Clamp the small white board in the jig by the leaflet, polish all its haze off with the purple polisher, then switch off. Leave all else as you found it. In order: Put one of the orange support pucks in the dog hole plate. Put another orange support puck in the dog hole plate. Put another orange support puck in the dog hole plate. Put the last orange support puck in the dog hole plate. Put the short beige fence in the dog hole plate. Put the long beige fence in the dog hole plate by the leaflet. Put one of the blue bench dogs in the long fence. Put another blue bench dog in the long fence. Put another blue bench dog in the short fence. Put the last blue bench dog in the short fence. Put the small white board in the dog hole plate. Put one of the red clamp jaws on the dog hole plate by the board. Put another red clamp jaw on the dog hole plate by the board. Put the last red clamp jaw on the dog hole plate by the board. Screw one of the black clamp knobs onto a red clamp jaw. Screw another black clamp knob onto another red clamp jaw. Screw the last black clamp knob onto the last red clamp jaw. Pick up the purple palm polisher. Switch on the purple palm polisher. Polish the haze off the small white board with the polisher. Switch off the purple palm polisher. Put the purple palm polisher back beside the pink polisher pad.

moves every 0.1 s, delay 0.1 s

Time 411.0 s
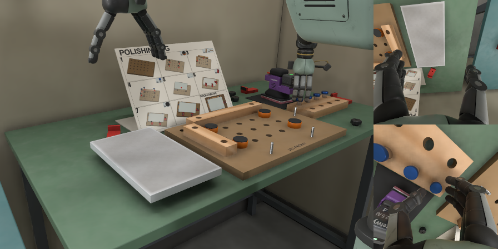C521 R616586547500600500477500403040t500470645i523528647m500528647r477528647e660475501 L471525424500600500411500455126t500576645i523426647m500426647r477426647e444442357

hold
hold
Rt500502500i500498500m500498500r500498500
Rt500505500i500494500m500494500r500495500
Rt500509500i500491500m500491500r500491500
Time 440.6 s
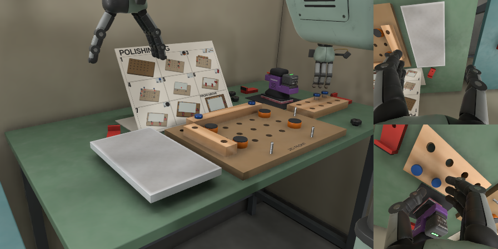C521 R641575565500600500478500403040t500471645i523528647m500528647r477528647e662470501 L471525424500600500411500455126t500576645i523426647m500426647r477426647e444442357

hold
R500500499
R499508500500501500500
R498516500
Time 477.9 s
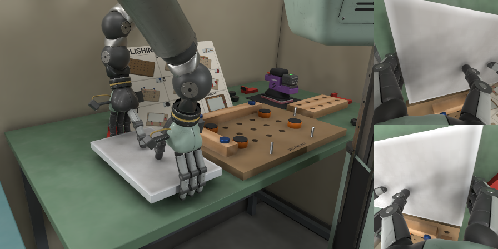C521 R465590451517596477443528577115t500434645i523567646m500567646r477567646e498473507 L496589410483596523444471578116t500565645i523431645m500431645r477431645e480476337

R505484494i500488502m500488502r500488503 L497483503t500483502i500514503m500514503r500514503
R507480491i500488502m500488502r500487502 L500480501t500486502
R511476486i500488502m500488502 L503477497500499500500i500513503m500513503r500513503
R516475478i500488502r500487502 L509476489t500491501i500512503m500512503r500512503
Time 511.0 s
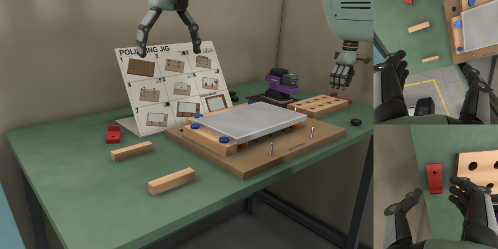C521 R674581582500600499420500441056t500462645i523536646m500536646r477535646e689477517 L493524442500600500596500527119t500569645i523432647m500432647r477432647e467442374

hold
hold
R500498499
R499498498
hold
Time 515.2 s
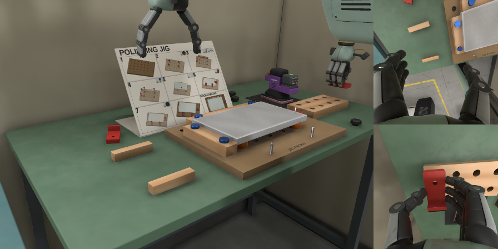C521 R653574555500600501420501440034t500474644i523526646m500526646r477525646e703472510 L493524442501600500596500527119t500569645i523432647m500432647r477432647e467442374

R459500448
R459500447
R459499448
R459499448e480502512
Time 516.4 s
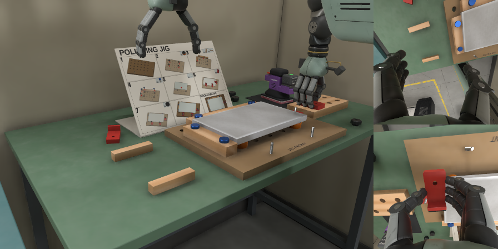C521 R600574488500600501420500440034t500474644i523526646m500526646r477525646e658472524 L492524442501600500596500527119t500569645i523432647m500432647r477432647e467443374

R474500465e450499498
R483506477e467508496
R491511488e482509497
R498509494e492507498
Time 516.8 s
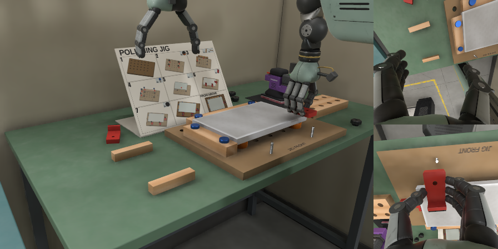C521 R593577480500600501420501440034t500474644i523526646m500526646r477525646e642473523 L492524442501600500596499527119t500569645i523432647m500432647r477432647e467442374

R500503498e498504499
R501501499
hold
hold
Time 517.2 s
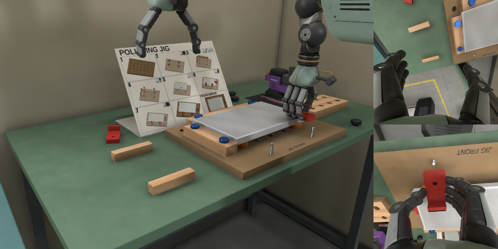C521 R592578479500600501420500440034t500474644i523526646m500526646r477525646e641474523 L493524442501600500596499527119t500569645i523432647m500432647r477432647e467443374

hold
hold
hold
R502499500
R503500500
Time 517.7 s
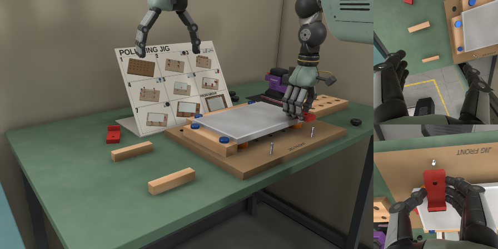C521 R592578480499600501420500440034t500474644i523526646m500526646r477525646e642474523 L493524442501600500596499527119t500569645i523432647m500432647r477432647e467443374

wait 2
R501499500
hold
R504500496
R509501489499500500500
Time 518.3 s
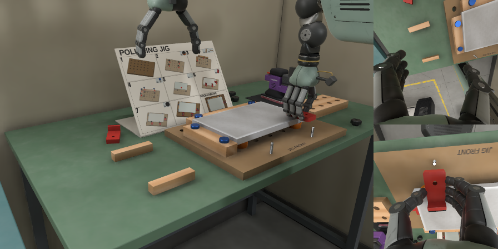C521 R593578480499600501420500440034t500474644i523526646m500526646r477525646e642475523 L493524442501600500596499527119t500569645i523432647m500432647r477432647e467443374

R511503486498500500500
R511503487498500500500
R508504491t500521493r500486496
R504506495
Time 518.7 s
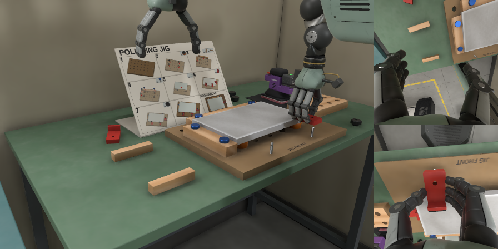C521 R597579474500600498420499440034t500474644i523526646m500526646r477525646e643477523 L493524442501600500596499527119t500569645i523432647m500432647r477432647e467443374

R502506498
hold
hold
R501499500
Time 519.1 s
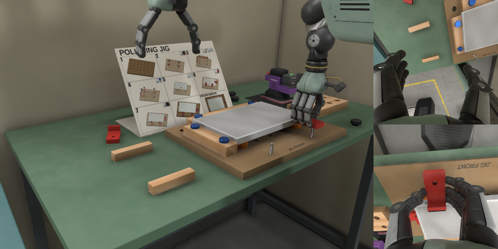C521 R597582474500600498420499440034t500473644i523525646m500525646r477525646e643479523 L493524442501600500596499527119t500569645i523432647m500432647r477432647e467443374

hold
R501500500
R501502500
R501504499
R501505499
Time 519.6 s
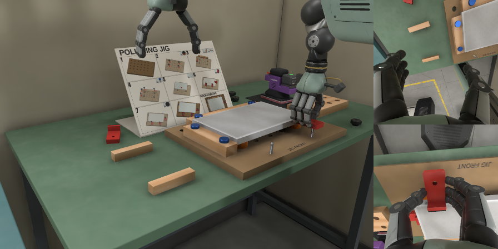C521 R597583474500600498420499440034t500473644i523525646m500525646r477525646e643479523 L493524442501600500596499527119t500569645i523432647m500432647r477432647e467443374

R501505499
R502505499499500500500
R502505499
R501504500
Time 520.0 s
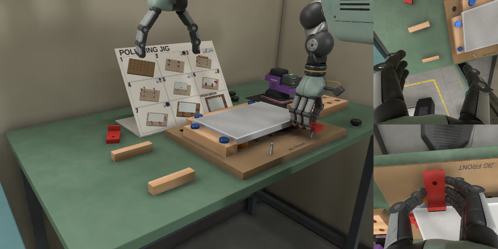C521 R597585474500600497420498440034t500473644i523525646m500525646r477525646e643481523 L493524442501600500596499527119t500569645i523432647m500432647r477432647e467443374

R501504500
R501505499
R501505499
R501504500
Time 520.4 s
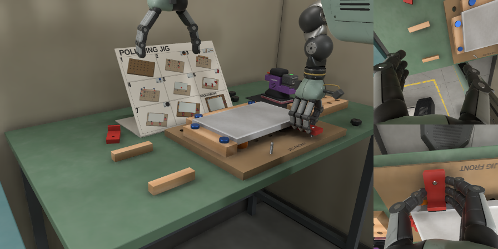C521 R597587474500600497420498440034t500473644i523525646m500525646r477525646e643483522 L493524442501600500596499527119t500569645i523432647m500432647r477432647e467443374

R501504500
R501504499
R501504499
R501504500
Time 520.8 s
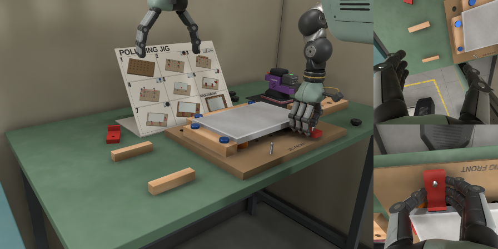C521 R597590474500600497420498440034t500473644i523525646m500525646r477525646e643484522 L493524442501600500596499527119t500569645i523432647m500432647r477432647e467443374

R501505500
R502505499
R502504499
R501499500
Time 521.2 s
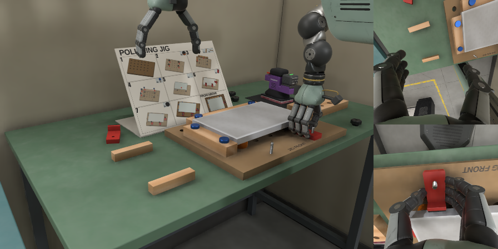C521 R597591474500600498420499440034t500473644i523525646m500525646r477525646e643486522 L493524442501600500596499527119t500569645i523432647m500432647r477432647e467443374

hold
hold
hold
hold
hold
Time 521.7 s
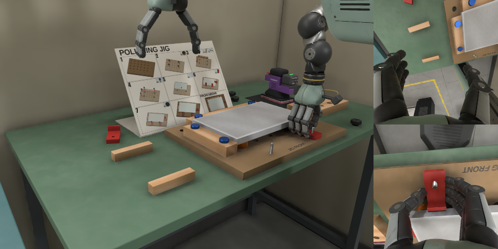C521 R597591474500600497420498440034t500473644i523525646m500525646r477525646e644485522 L493524442501600500596499527119t500569645i523432647m500432647r477432647e467443374

R502500499t500515496i500491498m500491498r500491498
Rt500505499i500497499m500497499r500497499
Rt500499500i500501500m500501500r500501500
hold
Rt500499500i500501500m500501500r500501500
Ri500501500m500501500r500501500
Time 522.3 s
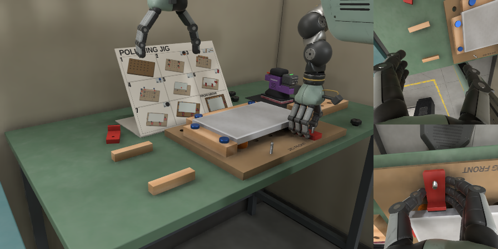C521 R597591474500600498420498440039t500471645i523527646m500527646r477527646e643486522 L493524442501600500596499527119t500569645i523432647m500432647r477432647e467443374

Rt500497500i500503500m500503500r500503500
Rt500492500i500507500m500507500r500508500
Rt500490500i500507500m500507500
Rt500490500
Rt500492500
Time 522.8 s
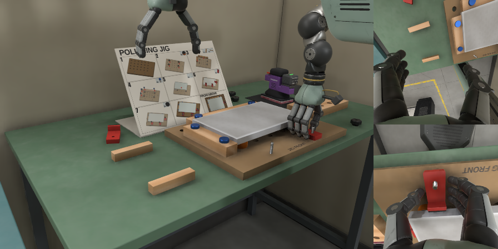C521 R597591474500600498420498440052t500464645i523534646m500534646r477534646e643486522 L493524442501600500596499527119t500569645i523432647m500432647r477432647e467443374

Rt500494500
R501495500t500497500 L499501501500496500500t500498500i500501500m500501500r500501500
R501479500t500501500 L489508509500482500500t500495500i500505500m500505500r500505500
R504463502t500503500 L478516517500467500500t500491500i500508500m500508500r500508500
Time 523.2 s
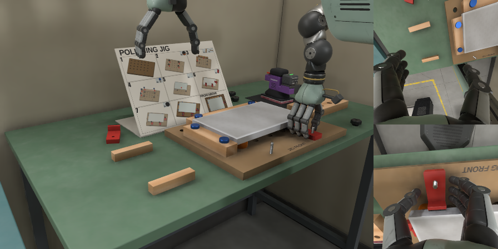C521 R597587473500600497420498440058t500459645i523535646m500534646r477535646e644483523 L490525443501600500593499538116t500567645i523434647m500434647r477434647e467443375

R514455514t500504500 L471521521500459501500t500490500i500510500m500510500r500510500
R526454525 L470522522500457501500t500491500i500511500m500511500r500511500e498502519
R533455531501501500500 L471521523500456501500i500511500m500511500r500511500e499501522
R537455533e558453494 L470521523500455501500t500495500i500511500m500511500r500511500e499503524
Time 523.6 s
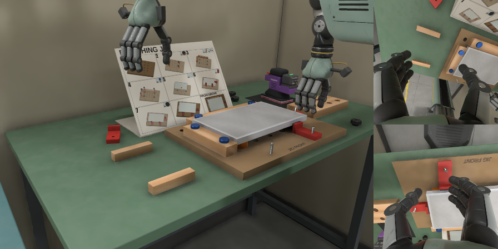C521 R606567483499600498420498440054t500462645i523535646m500534646r477535646e661468524 L477535453501600499551500586093t500557646i523446647m500446647r477446647e466445384

R537457533e559453487 L470521522500455501500t500494500i500511500m500511500r500511500e499506525
R536457533e561465480 L469522521501456502500t500493500i500511500m500511500r500511500e499508525
R536457533501500499500e559469475 L470524520501456502500t500492500i500511500m500511500r500511500e500511526
R535457533e553474471 L472526520501455501500t500491500i500512500m500511500r500511500e500513527
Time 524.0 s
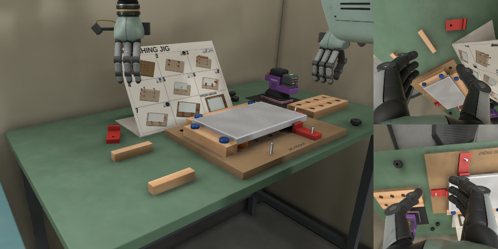C521 R623546500499600499420499440054t500463645i523535646m500534646r477535646e688450516 L462547464501600500478501597072t500550646i523461647m500461647r477461647e465448394

R535457533e546478469 L473528519501456501500t500491500i500505500m500505500r500505500e500517527
R534459532e538486472 L475530517500456501500t500490500i500505500m500505500r500505500e500526524
R529464527e528491477 L476533514500455501500t500490499
R523472522e517491483 L477535512500456501500t500490499
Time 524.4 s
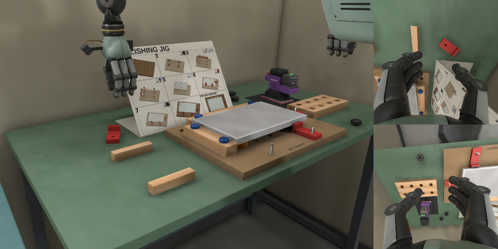C521 R636530513499600499420499440054t500463645i523535646m500534646r477535646e707444502 L451561472501600499422501562056t500540645i523466647m500466647r477466647e466458405

R518479517e510492489 L478535512501457501500t500497499i500504499m500503499r500504499
R513484512 L480535511501457501500t500488497i500508498m500508498r500508498
R508491506 L483531509500463501500t500498500i500501500m500501500r500501500
R504496502 L487524507500471501500t500494500i500501500m500502500r500502500
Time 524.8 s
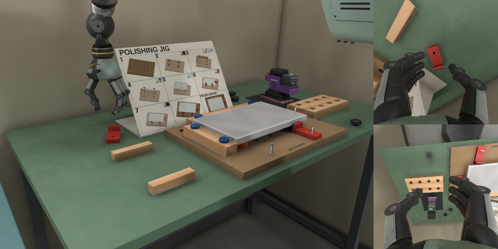C521 R641525517499600499420499440054t500463645i523535646m500534646r477535646e711443498 L443574476501600499401501514044t500533644i523471646m500471646r477471646e468469415

L490517505501478501500t500502501i500496501m500497501r500496501
L493512503501484501500
L497506501500492501500
L500502500500497501500t500501500
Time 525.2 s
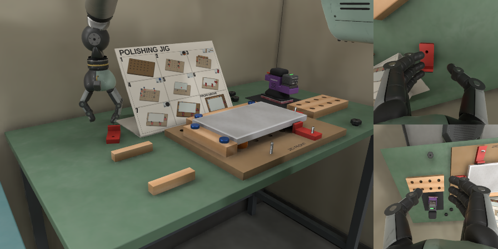C521 R641524517500600500420500440054t500463645i523535646m500534646r477535646e711443498 L439581479500600499401500489048t500534645i523468647m500468647r477468647e470474419

Lm500499500
hold
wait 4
R500499498
hold
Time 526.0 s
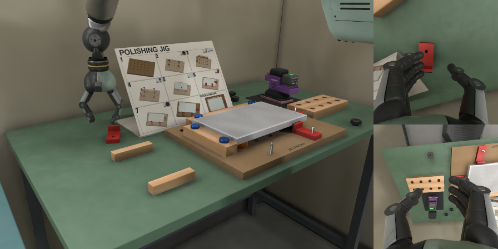C521 R641524517500600500420500441054t500463645i523535646m500534646r477535646e711443499 L440581479500600500401500488048t500534645i523468647m500468647r477468647e470475419

hold
L502500499
L508508500
L514517501500499500500
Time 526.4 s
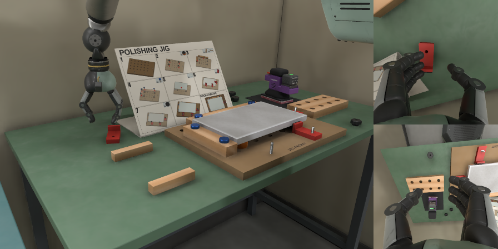C521 R641524517500600500420500440054t500463645i523535646m500534646r477535646e711443499 L442583479500600499401500488048t500534645i523468647m500468647r477468647e470475419

L515522502
L513522502501499499500
L507519501
L503516499
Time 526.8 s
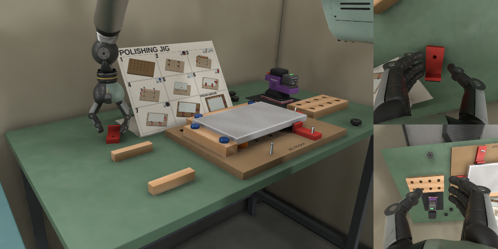C521 R641524517500600500420500441054t500463645i523535646m500534646r477535646e711443499 L446593480501600500401501487048t500534645i523468647m500468647r477468647e471481421

L501512498
L500508499
L501505499
R500500499
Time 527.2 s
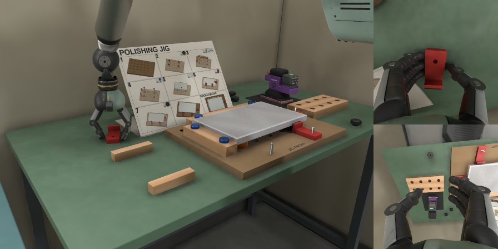C521 R641524517500600500420499440054t500463645i523535646m500534646r477535646e711443499 L446595480501600501401501487048t500534645i523468647m500468646r477468646e472483422

hold
hold
L501500499m500499500
R500499499 L501498498t500499500i500501500m500501500r500501500
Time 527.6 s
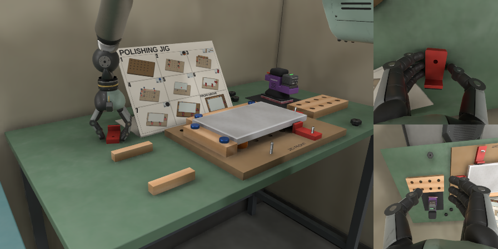C521 R641524517500600500420499441054t500463645i523535646m500534646r477535646e711443499 L446595480501600501401501487048t500534645i523468647m500468646r477468646e472483422

Lt500495500i500505500m500505500r500505500
L500498499t500492500i500509500m500509500r500508500
Lt500489500i500510500m500510500r500510500
Lt500491498i500504499m500504499r500504499
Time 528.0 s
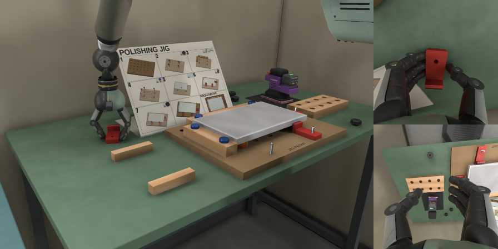C521 R641524517500600500420500441054t500463645i523535646m500534646r477535646e711443499 L446595480501600500401501487036t500529645i523475647m500475647r477474647e472483422

Lt500484495i500507498m500507498r500507498
L501499499t500477491i500510496m500510496r500510496
Lt500478492i500511497m500511497r500511497
Lt500477492i500513497m500513497r500513497
